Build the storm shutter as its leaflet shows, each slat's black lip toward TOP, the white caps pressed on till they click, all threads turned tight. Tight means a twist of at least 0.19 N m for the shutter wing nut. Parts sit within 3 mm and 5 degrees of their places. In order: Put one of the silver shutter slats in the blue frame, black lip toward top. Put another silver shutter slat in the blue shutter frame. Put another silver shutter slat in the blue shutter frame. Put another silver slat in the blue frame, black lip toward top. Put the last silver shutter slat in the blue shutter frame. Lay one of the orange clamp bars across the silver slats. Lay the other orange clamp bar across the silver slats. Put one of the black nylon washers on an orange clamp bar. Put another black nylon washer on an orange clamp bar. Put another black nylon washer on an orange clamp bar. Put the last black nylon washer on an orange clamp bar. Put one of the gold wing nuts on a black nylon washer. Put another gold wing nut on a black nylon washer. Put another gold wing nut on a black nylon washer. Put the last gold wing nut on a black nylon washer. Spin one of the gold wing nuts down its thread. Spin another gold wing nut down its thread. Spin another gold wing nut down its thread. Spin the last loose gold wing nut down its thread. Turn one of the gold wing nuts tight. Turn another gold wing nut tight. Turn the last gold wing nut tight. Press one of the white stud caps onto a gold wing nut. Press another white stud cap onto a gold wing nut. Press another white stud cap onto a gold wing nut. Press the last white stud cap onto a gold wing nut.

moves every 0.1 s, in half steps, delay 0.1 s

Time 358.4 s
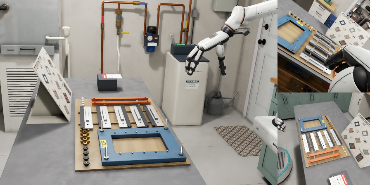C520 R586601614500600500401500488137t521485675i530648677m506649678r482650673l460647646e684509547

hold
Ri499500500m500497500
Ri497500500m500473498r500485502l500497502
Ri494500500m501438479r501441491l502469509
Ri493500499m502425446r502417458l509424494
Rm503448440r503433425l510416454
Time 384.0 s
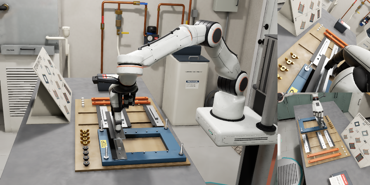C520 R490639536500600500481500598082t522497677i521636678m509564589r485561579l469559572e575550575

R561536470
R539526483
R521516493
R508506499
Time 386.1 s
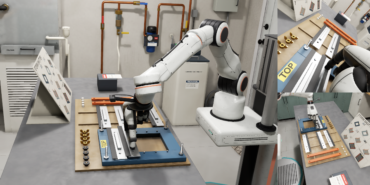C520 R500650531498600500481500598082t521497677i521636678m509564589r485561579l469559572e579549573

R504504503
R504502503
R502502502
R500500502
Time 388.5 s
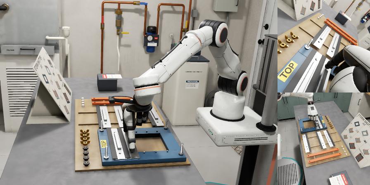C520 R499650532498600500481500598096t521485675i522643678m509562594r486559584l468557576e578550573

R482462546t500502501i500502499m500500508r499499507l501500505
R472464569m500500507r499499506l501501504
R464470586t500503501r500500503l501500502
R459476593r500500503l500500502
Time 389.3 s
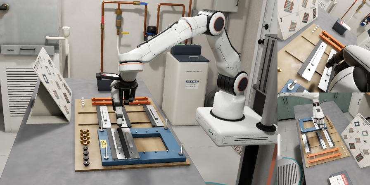C520 R483640566500600499481501598097t521486676i522646677m509562605r486557594l469556584e577541590

R458500597
R458506597500502500500
R459510593
R464512584
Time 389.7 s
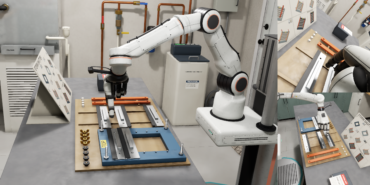C520 R473641587501600499482502598097t521486676i522646677m509562605r486557594l470556584e573540597

R473514567
R482514542
R491512519
R499506504
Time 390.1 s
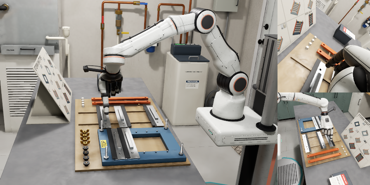C520 R469644597501600499482502598097t521486676i522646677m509562605r486557594l470556584e571541600

R502500502502500500500
hold
hold
hold
hold
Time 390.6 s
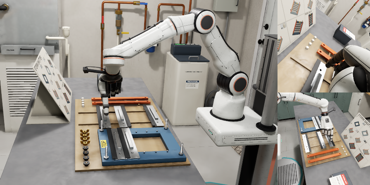C520 R469645597500600500482501598097t521486676i522646677m509562605r486557594l470556584e571541600

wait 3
R502506500
R500516500
R500528500
R500534502
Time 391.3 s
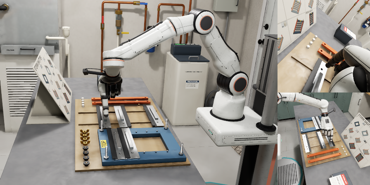C520 R468648597501600500482501598097t521486676i522646677m509562605r486557594l470556584e569542600

R502532502
R502524500
R504516501
R502510502
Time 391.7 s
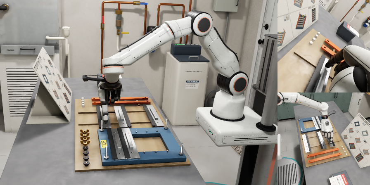C520 R468654597501600500482500598097t521486676i522646677m509562605r486557594l470556584e568544599

hold
hold
R502500500t500506501i499492502
Rt501511501i500486502
Rt500515501i500484501
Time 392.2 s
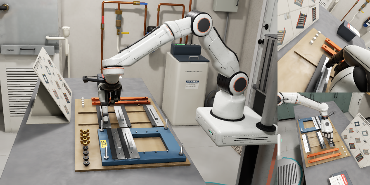C520 R468655597500600499482501598094t521488676i521643677m509562605r486557594l470556584e567544599

Rt500513500i500487500
Rt500504501i500496501
Rt500512503i501488503m500500497r500500497l500500498
Rt500520503i501479503m500499495r500500496l501500496
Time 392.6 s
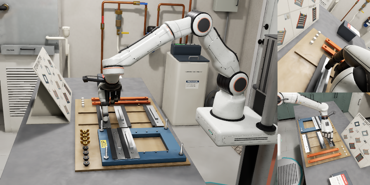C520 R468654597500600499482501598086t521494676i521638677m509562605r486557594l470556584e567544599

Rt500523503i501477503r500500496l501501496
Rm500500495r500500496l501501496
Rt501522502m500500496r500500496l501501497
Rm500500496r500501496l501501497
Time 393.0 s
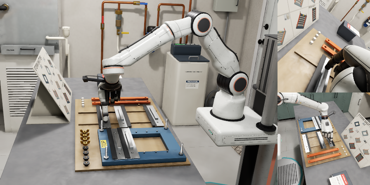C520 R468654597500600499482501598084t521495677i521638678m509562598r486557588l470557579e567544599

Rm500500496r500501496l500501497
Ri501476502m500500496r500501496l500501497
Rm500500496r500501496l500501497
R504494503m500501496r499501497l500501497
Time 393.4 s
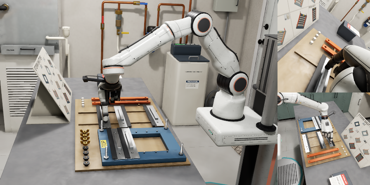C520 R468654597500600499482501598084t521495677i521638678m509562594r486558584l470558575e567544599

R506484499
R519470491t500522502i501477502m500502498r499502498
R535462481
R557460468
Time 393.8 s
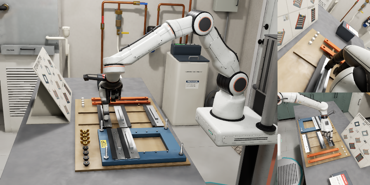C520 R470652596500600499482501598082t522496677i521635678m509563590r486559580l469559573e570543599

R573466458
R580470446
R579476440
R574480434
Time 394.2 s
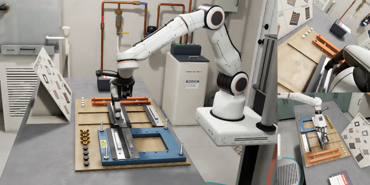C520 R486643585499600500482500598083t521496677i521635678m509564589r485560580l469559572e583535598

R571484427
R565490422
R558494417
R549500412
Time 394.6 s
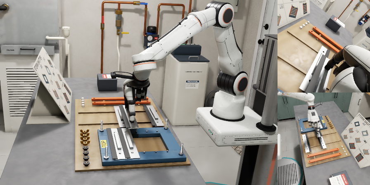C520 R501641568499600500482500598083t521496677i521635678m509564589r485560580l469559572e589533594

R539502408
R530504403
R521508404
R512512415
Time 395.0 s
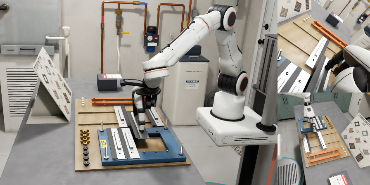C520 R509642548500600501482499598083t521496677i521635678m509564589r485560580l469559572e587538583

R506514428498500500500
R502512454
R501508478
R499504492
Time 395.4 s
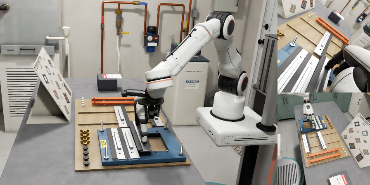C520 R511645535500600502483498598083t521496677i521635678m509564589r485560580l469559572e585543577

hold
hold
R502496502498500500500
R502498502
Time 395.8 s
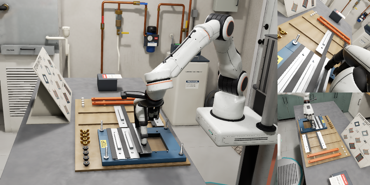C520 R511646533500600500482500598083t521496677i521635678m509564589r485560580l469559572e585543576

R502502502498500502500
R504508503499500504500
R504512503
R502512500500500502500
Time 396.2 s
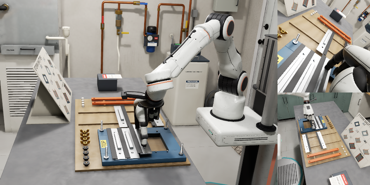C520 R511647533499600500483500598083t521496677i521635678m509564589r485560580l469559572e585543576

R502510502
R504508503
R504506503
R504504503
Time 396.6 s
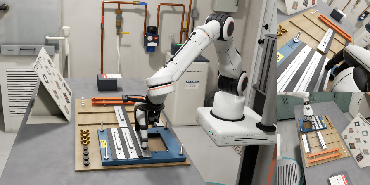C520 R511650533498600500483500598083t521496677i521635678m509564589r485560580l469559572e585544576

R502502502
R498500502
R498498502
R498498502
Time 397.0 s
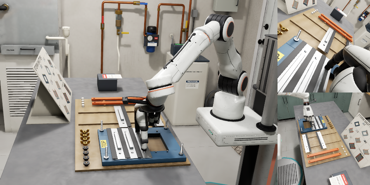C520 R511651533498600500483500598083t521496677i521635678m509564589r485560580l469559572e584544575

hold
Rt502522502i501480502r500501499
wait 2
Rt501511501i500490501
Rt499500500i500499500r500499500
Rt500499500i500501500
Rt500498500i500501500
R502498502t500498500i500502500
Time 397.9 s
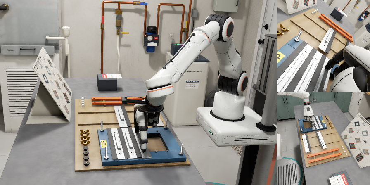C520 R510651533498600500483500598086t521494677i521637678m509564589r486560580l469559572e584544575

Rt500497500i500502500r500501500
Rt500496500i500503500
hold
Rt500495499i500502500
Rt500494499
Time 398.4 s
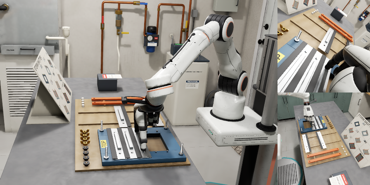C520 R510651533498600500483500598086t521494678i521639678m509564589r486560580l469559572e584544575

R502496502t501488496i501509498m500499506r500499502l500500503
R501488504t501486496i501511497m500499508r500497509l500498504
R498476516t501484495i501512496m500500508l501497508
R491466535t500498500i500502500m500500508r500499504
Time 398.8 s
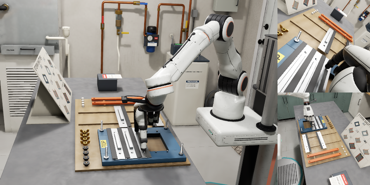C520 R511650533498600499483500598098t522486675i522646677m509563595r486559584l469558575e584544576

R484464558t500504502m500499507r500500503l500500504
R475466579i500497501m500499506r500500503l500500502
R471472591500500498500t500503501l500500503
R470478599r500500503
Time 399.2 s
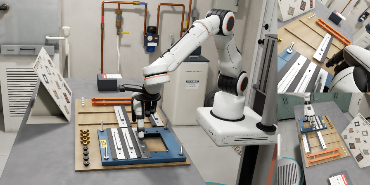C520 R507643545498600499482501598099t522484675i522647676m509562604r486557590l469556582e586539583

R472484599r500500503l501500502
R470490601502500500500l501499501
R470496601
R470502601
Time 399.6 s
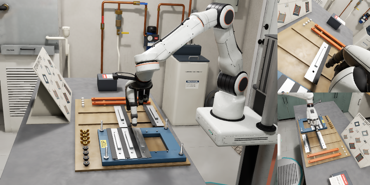C520 R499640569500600498482502598097t522486676i522646676m509562605r486557594l470555585e588533596

R470504599504500501500
R470506601
R471510593502500500500
R477516576
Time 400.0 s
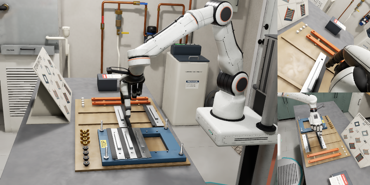C520 R492641591500600499482501598097t522486676i522646676m509562605r486557594l470555585e587532603

R484516554
R492514529
R498508512
R501504504
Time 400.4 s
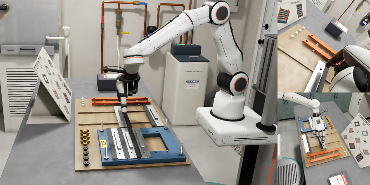C520 R488644600501600499482501598097t522486676i522646676m509562605r486557594l470555585e586532605

R502500502502500500500
hold
hold
hold
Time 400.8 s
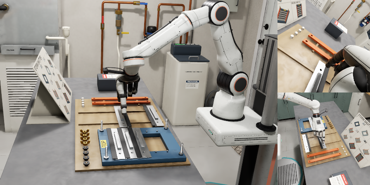C520 R488645601501600500482500598097t522486676i522646676m509562605r486557594l470555585e585532604

R502498500
hold
R502498500
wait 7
R502506500
R500516502
R500526502
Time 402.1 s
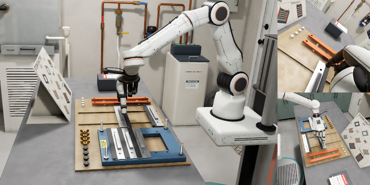C520 R488645601501600500482500598097t522486676i522646676m509562605r486557594l470555585e585532604

R500530502
R500530502
R500524502
R502514502
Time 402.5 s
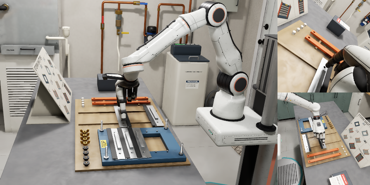C520 R488652601501600500482500598097t522486676i522646676m509562605r486557594l470555585e582534603

R502508502
R502504500
hold
Rt500501500
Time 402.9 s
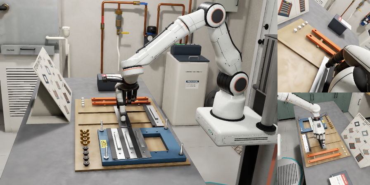C520 R488654601501600500482500598098t522486676i522647676m509562605r486557594l470555585e581535603

R502500502t500506501i500491502
Rt500511501i500486502
Rt500516501i500483501
Rt500513500i500486500
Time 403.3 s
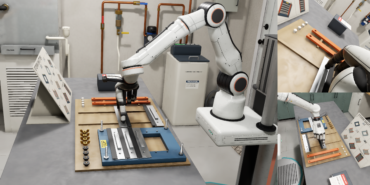C520 R488654601500600500482500598087t522492676i522638678m509562605r486557594l470555585e581534603

Rt500504501i500497501
Rt500511503i500489503m500500497r500500497l500501497
Rt500519503i501481503m500499495r500500496l501501496
Rt500522503i501479502r500500496
